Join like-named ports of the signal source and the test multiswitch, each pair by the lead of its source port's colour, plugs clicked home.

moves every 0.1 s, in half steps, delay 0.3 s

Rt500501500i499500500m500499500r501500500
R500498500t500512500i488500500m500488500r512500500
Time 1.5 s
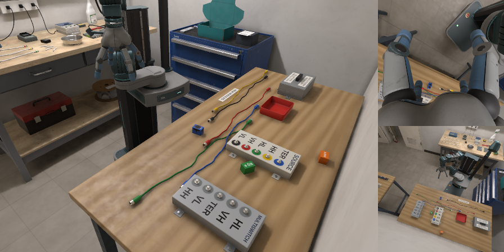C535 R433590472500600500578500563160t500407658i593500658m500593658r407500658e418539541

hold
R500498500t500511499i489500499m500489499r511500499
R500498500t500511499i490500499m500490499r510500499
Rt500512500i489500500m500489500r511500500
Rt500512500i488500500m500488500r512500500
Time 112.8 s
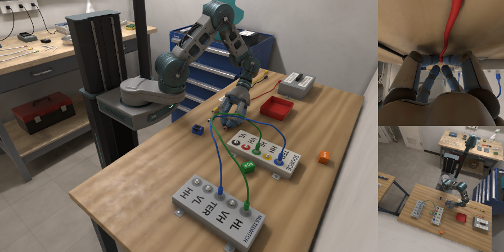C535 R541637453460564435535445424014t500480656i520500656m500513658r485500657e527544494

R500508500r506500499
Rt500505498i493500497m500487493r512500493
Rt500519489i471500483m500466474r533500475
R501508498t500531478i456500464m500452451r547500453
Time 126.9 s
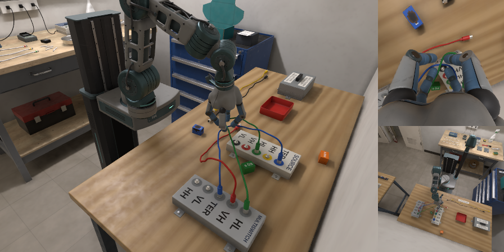C535 R535624430513598513598489481032t500474658i517500654m500525657r472500658e468525443

R498534531i523500509m500504501r509500497
R497524533i527500510m500504502r509500498
R494520535i531500511m500505502r510500497
R487518543i535500512m500505503r511500497
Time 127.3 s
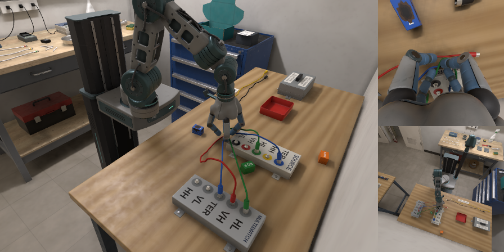C535 R536635433513599510599488494030t500474658i510500650m500523656r469500658e474526442

R474516559i538500512m500505503r512500497
R461514572i541500512m500505503r512500497
R462514575i544500512r513500497
R470514573i547500511r513500496
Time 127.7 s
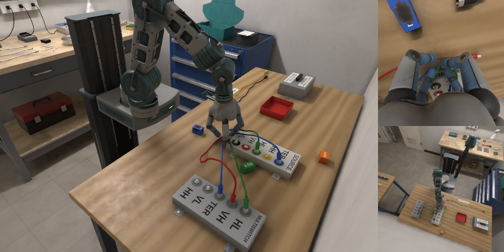C535 R535636433514599509599486493031t500474658i511500651m500525656r470500658e472525443

R476506562i534500505
R500498504500500500500i529500504m500505503r515500495 B500500500
Ri527500504
Ri522500503r514500495
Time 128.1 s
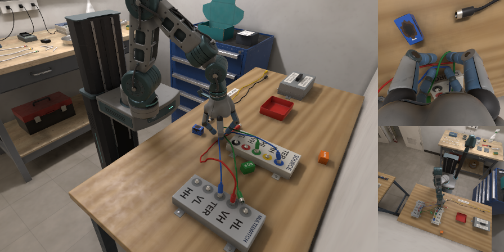C535 R532635437516598507598485491032t500474658i531500659m500525657r470500659e467524445

Ri515500501r512500495
Ri512500501
R496502511i509500501r510500495
R498502508i506500501m500502500r509500496
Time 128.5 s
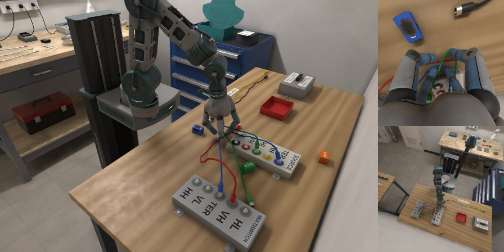C535 R533635435517598505598483490034t500474658i540500661m500527659r475500658e467524445

R499502506i504500501m500501500r508500496
R502500505i501500500r507500497
R501500503i498500500m500500499r506500497
R501500503i496500499r505500498
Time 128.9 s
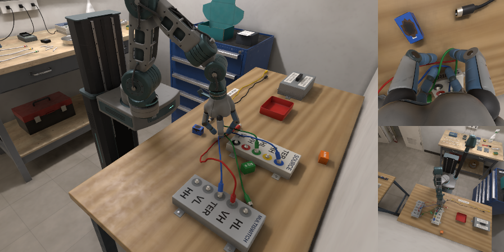C535 R532635435517598506598484491035t500474658i539500661m500528659r478500656e467524445

R502498501i495500499m500500499r504500498
Ri494500499r503500499
Ri494500498m500499500r502500499
Ri494500498r501500500
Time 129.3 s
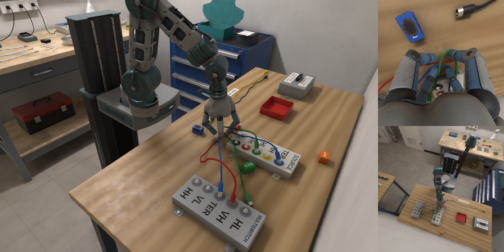C535 R532635435516598507598484491034t500474658i535500660m500528658r478500656e468524444

Ri495500498r499500500
Ri496500499m500499500
Ri497500499m500499500r499500501
Ri497500499m500499500
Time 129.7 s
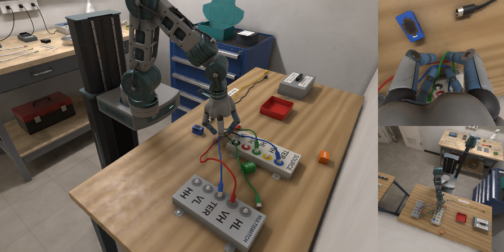C535 R532634435516598507598484492034t500474658i529500658m500527658r478500656e468525444

R502500501r499500501
R502500501500500500500m500499500
Rr499500500
R500496500i500500501
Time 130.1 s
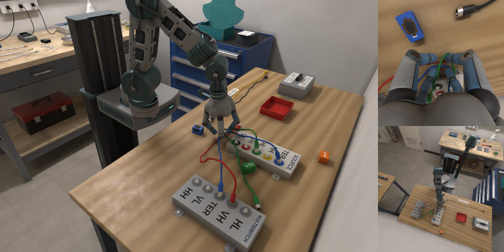C535 R532634435516598507598484492033t500474658i525500657m500526658r476500657e468525444

R500488496i501500500r499500500
R499478490
R498468487i501500500m500500499
R497460485
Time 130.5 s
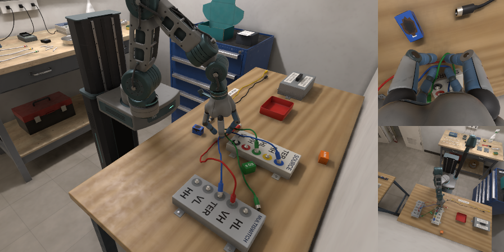C535 R533634435516598507598484492032t500474658i524500657m500526658r475500657e467524444

R496454482m500501500
R494452478
R492452477
R492454477i501500500
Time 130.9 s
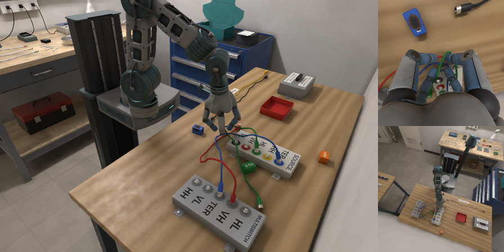C535 R532627433516598507598484492032t500474658i525500657m500526657r474500657e462524445

R491454476
R489454475
R491458476
R493468480
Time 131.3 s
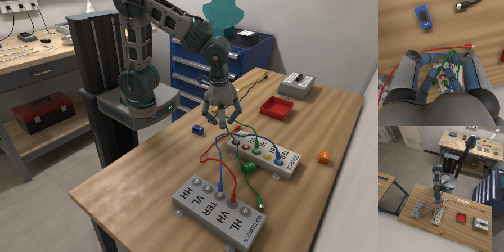C535 R530617428516598507598484492033t500474658i526500657m500526657r474500657e457524446

R495482488
hold
hold
hold
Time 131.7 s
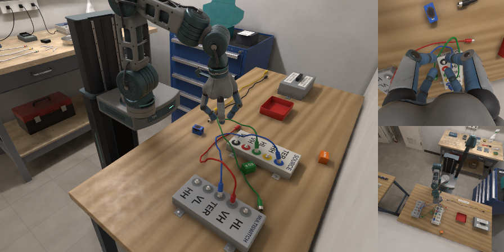C535 R529609423516598507598484492033t500474658i526500657m500526657r474500657e455524446

hold
hold
hold
hold
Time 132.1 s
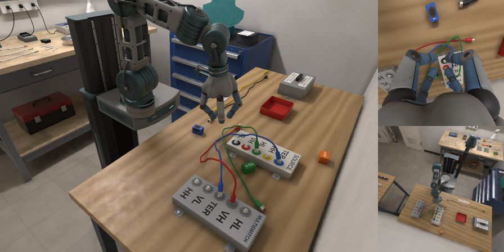C535 R528609423516598507598484492033t500474658i526500657m500526657r474500657e455524446

hold
hold
hold
hold
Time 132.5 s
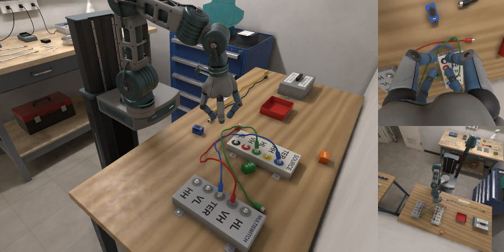C535 R528609423516598507598484492033t500474658i526500657m500526657r474500657e455524446

hold
R500484496500502500500
R503464486498506499500
R509444464492512498500
R517438441489520496500
R523454419484526496500
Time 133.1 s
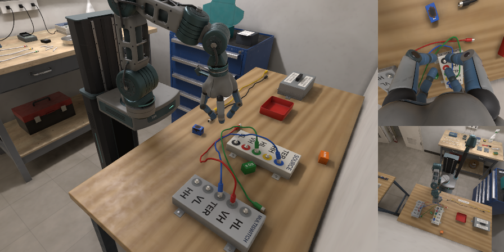C535 R529606422516598506598484491033t500474658i526500657m500526657r474500657e454524446

R526480402478532494500
R531496393472532496500
R531500393470532497500
R532502392467530497500
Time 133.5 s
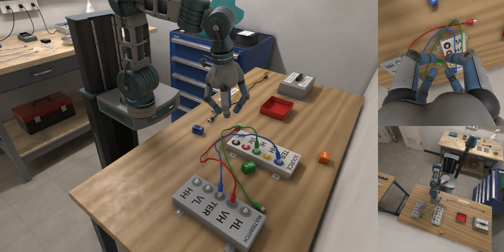C535 R532596409519598495595480477033t500474658i526500657m500526657r474500657e458524446

R529504392464528498500
R528518398463524500500
R526536409467520502500
R520566433474514501500
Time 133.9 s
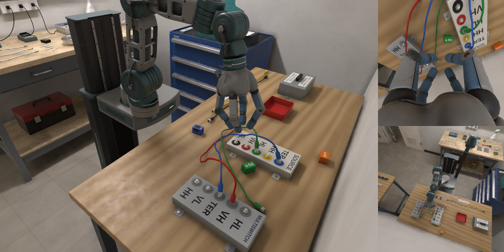C535 R539596386518594471588471462033t500474658i526500657m500526657r474500657e469525443

R513590457481510501500
R506600478
R502594492
R500570500498500499500
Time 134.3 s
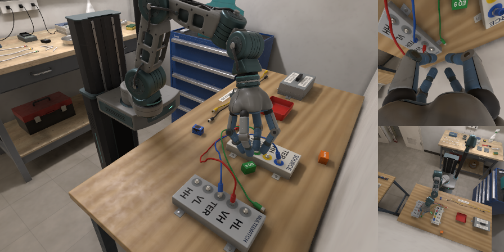C535 R544605368513587452583464457033t500474658i526500657m500526657r474500657e482528438

R498542503
R499518502
hold
hold
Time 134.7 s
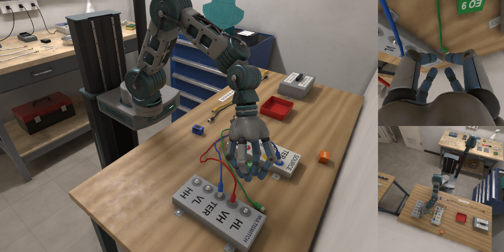C535 R544622366512585449582463457033t500474658i526500657m500526657r474500657e487531435

hold
R502526492
R503552483
R505560480e523526472
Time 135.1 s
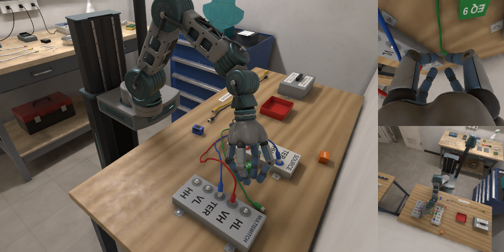C535 R544623367512585449582463457033t500474658i526500657m500526657r474500657e487531435

R503550483
R501534489
R501522494
R502510497
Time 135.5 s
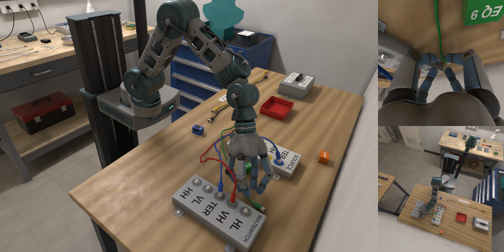C535 R545634363512585449582463457033t500474658i526500657m500526657r474500657e492535430

hold
R500502500t500499500
hold
Ri500500501
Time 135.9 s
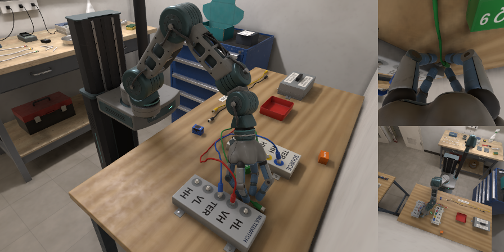C535 R545637362512585449582463457032t500475657i526500657m500526657r474500657e494537429

Rt500504500i496500500m500495500r505500500
R500504500
R500506500t500504500i496500500m500495500r505500500
R500508500t500504501i496500501m500495500r505500500
R500508500t500503501i497500501m500495500r505500500
R501508498t500504501i497500501m500495500r505500500
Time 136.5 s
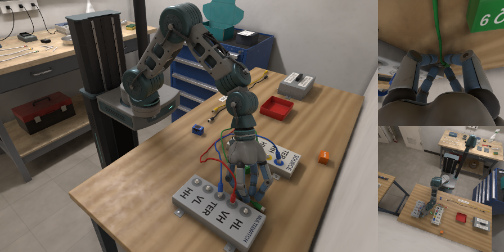C535 R545637362512585449582463457025t500478657i522500657m500523657r478500657e494537429

R501508498t500504501i496500501m500495500r505500500
R501508498t500504501i497500501m500495500r505500500
Rt500504500i497500501m500495500r505500500
Rt500505500i496500501m500495500r505500500
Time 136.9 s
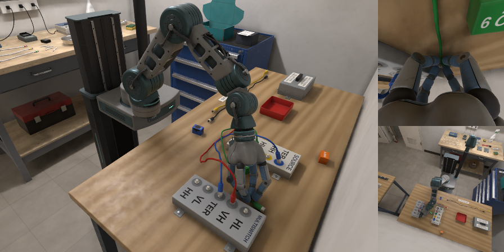C535 R545638362512585449582462457013t500485657i516500657m500517657r484500657e494537429

Rt500505500i495500500m500495500r505500500
Rt500501500i494500500m500494500r506500500
Rt500500499i499500499m500493499r507500499
Rm500492498r509500498
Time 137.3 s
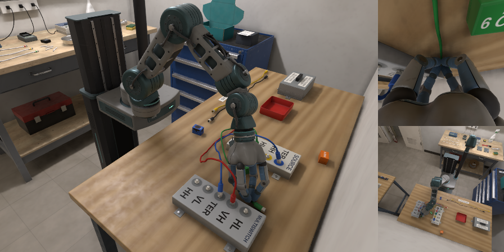C535 R545638362512585449582462457005t500488658i513500658m500512658r488500658e494537429

Rm500491498r510500498
Rt500510495i486500493m500484491r516500491
Rt500524485i465500476m500463472r537500471
Rt500536472i451500454m500449448r551500447
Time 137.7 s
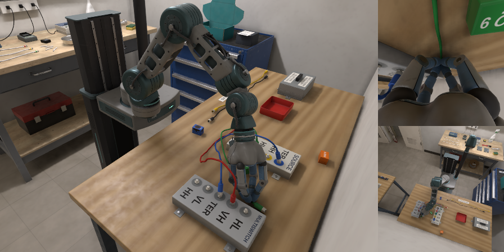C535 R545638362512585449582462457004t500488658i513500658m500511660r489500660e494537429

Rt500539467i448500445m500447440r553500439
R500502500i449500446m500448441r552500441
R500496500t500538468
R502478501
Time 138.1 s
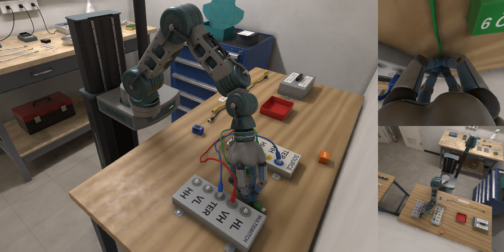C535 R545638362512585449582462457000t500489657i511500657m500508659r492500659e494537428

R502456504t500537469i450500448m500449443r551500443
R504432505t500533475i454500458m500453454r547500453
R503418502t500529480i459500467m500458463r542500463
R500410496500504500500t500524485i466500475m500464472r536500471
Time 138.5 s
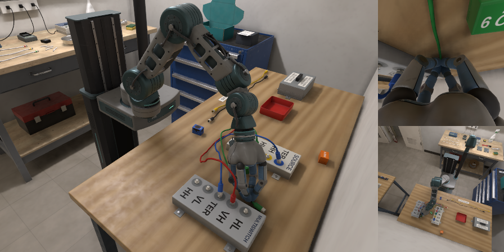C535 R545635362512585449582462457000t500489657i511500657m500508659r492500659e492535430

R499408490500508500500t500527481i461500469m500460465r540500465
R498408487500512500500t500531478i457500463m500456459r545500459
R498412487499514502500t500534474i453500456m500452452r548500451
R488416484499518502500t500537470i450500450m500449445r551500445
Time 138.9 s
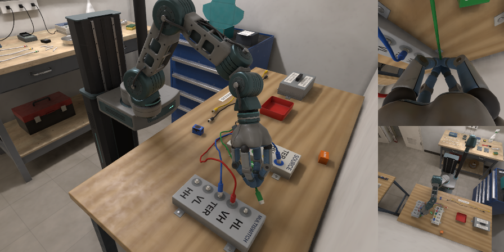C535 R546618362511585449581462456000t500489657i511500657m500508659r492500659e487531434

R479420481500522500500t500538468i449500446m500448441r552500441
R464426475500526500500
R454432472499530502500
R454442472499528502500
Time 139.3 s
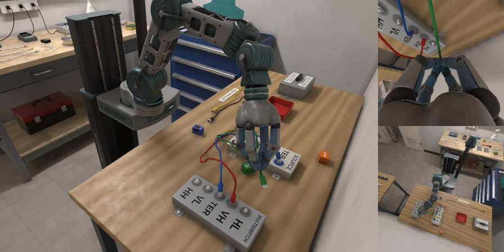C535 R544600359505585448576463447000t500489657i511500657m500508659r492500659e488530436

R457454475499526502500
R467472481499520502500
R483486490
R493496496499504502500t500537469i450500448m500449443r551500443
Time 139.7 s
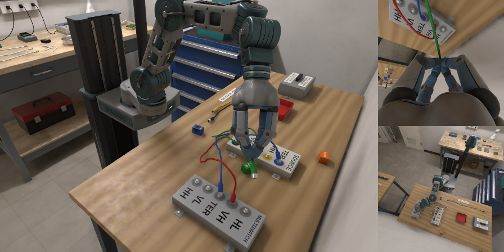C535 R535586354495585448565463433000t500490657i511500657m500508659r492500659e492531435

Rt500533475i454500458m500453454r547500453
Rt500528480i459500467m500458463r542500463
Rt500524485i466500475m500464472r536500472
Rt500520488i471500480m500470477r531500477
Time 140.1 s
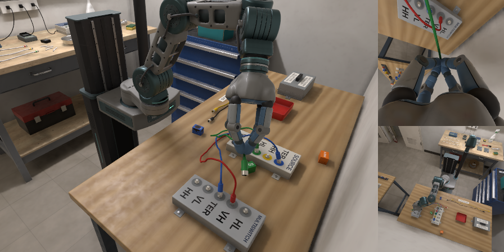C535 R531583352491585448560463429000t500490657i511500657m500508659r492500659e494532434

hold
hold
Rm500469478
R498498499498502499500
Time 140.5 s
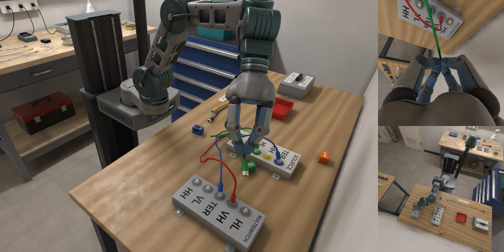C535 R531583352491585448560463429000t500489657i511500657m500509659r491500659e494532435

R492498498
R478496494500508500500
R458494490502518501500
R439492486500526500500
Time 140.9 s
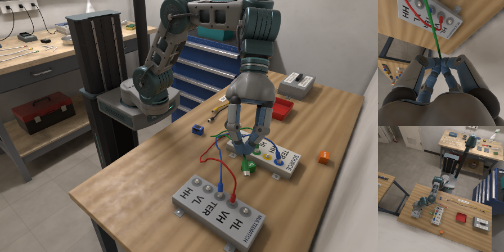C535 R531583352491585447559462429000t500489657i511500657m500509659r491500659e493532435

R419492484500534500500
R408492487500538500500
R411496491500538500500t500522486i468500477m500466475r534500474
R417498501500538500500t500526483i463500472m500462469r539500468e499500493
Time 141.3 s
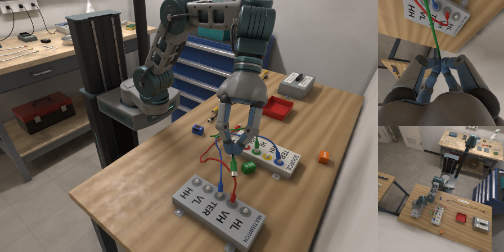C535 R521582350484585449549462421000t500489657i511500657m500509659r491500659e493532433

R419500509502536501500t500525483e504498500
R427506519501534503500e500494512
R428518526499532502500t500529480i459500466m500457463r543500462e486488520
R427530532500532500500t500532476i455500459m500454456r547500455e470482524
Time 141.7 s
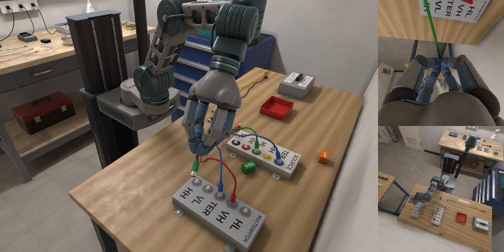C535 R502581348471585456525462411000t500489657i511500657m500509659r492500659e492532431

R426544536500530500500t500528480i460500467m500459464r542500463
R432554539500528500500t500525483i463500472m500462469r538500468
R436562544502528501500t500529480i459500466m500458463r543500462
R443564544500526500500t500532476i455500459m500454456r547500455
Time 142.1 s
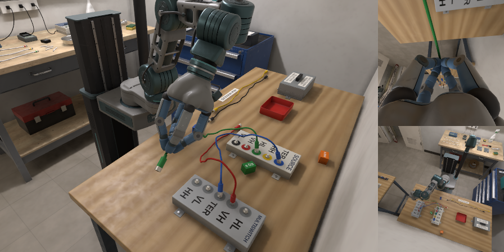C535 R486585354462585464504462407000t500489657i511500657m500508658r492500659e487528436

R451566541500522500500t500535472i452500453m500451449r550500448
R457566540501522498500t500538468i449500446m500448442r552500441
R462570538501522498500
R465576538500520500500
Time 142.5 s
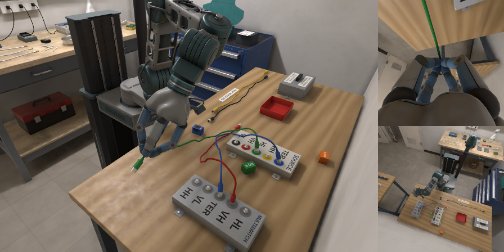C535 R473598363455585471487462408000t500489657i511500657m500508658r492500659e481526441

R470580536500518500500
R476582530501514498500
R481582521501508498500
R487578515
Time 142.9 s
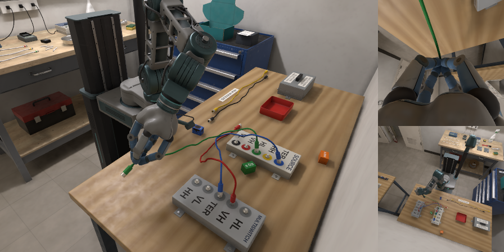C535 R465614371451585479473462411000t500490657i511500657m500508658r492500659e480526441

R492566509
R495546504
R497526501500500500500
R500512500t500536470i451500450m500450446r550500445
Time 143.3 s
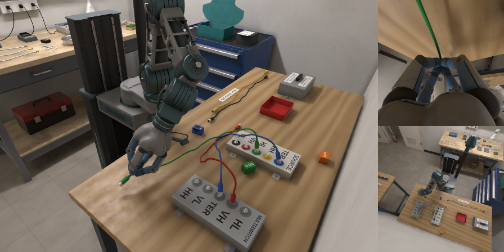C535 R461631376450585482468463413000t500490657i511500657m500508658r492500659e482528435

Rt500532475i455500459m500454456r546500455
Rt500527481i461500468m500459465r541500465
Rt500523486i467500477m500466474r535500474
Rt500520488i471500480m500470478r531500477
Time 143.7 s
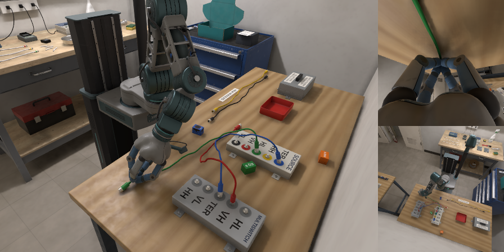C535 R461636376450585482468463413000t500490657i511500657m500508658r492500659e483529433

Rt500519488i471500481r530500478
Rt500512492i480500487m500480485r520500485
R498498499t500497497i499500496m500500495r500500494
Rt500486500i513500500m500515499r485500499
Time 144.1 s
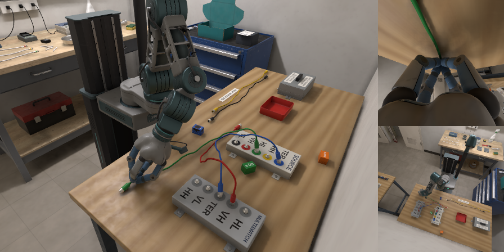C535 R461636376450585482468463413000t500489658i511500657m500509659r491500659e483529433

Rt500485501i515500501m500516500r484500500
Rt500488502
Rt500496501i506500501
hold
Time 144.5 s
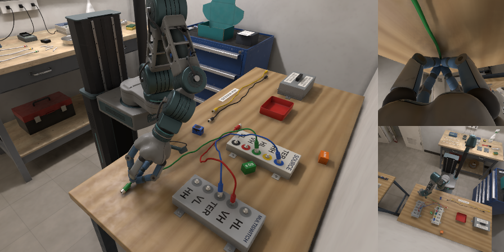C535 R461636376450585482468463413016t500481656i517500656m500516656r484500657e483529433

hold
hold
hold
R500496500
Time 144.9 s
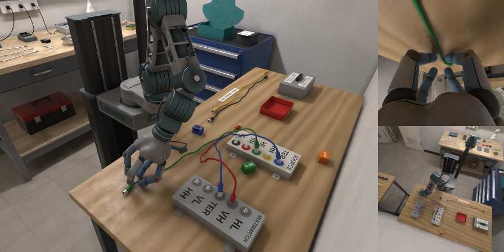C535 R461636376450585482468463413032t500474658i526500658m500526657r474500658e483529433

R502490501500498500500
R501482503497492505500
R502476505494484510500
R503470506489474515500
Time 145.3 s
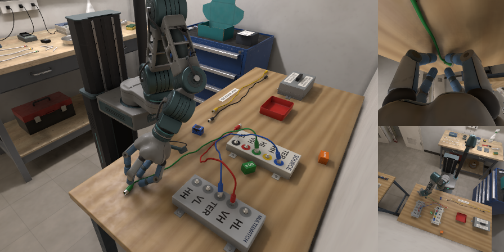C535 R461635376450585482468463413033t500474658i526500658m500526657r474500658e483528433

R502470508487466518500
R501476510484460523500
R502484508483458525500e533500544
R503492506485464522500e547506543
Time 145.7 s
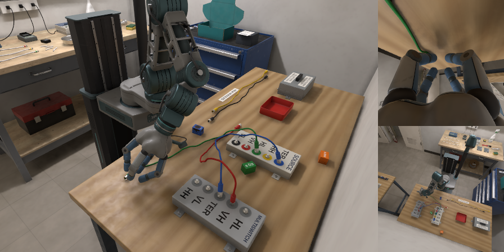C535 R461630376447580470484456412032t500474658i526500658m500526657r474500658e483526441

R503496511488472516500e542508535
R499498506494484510500e523506520
hold
hold
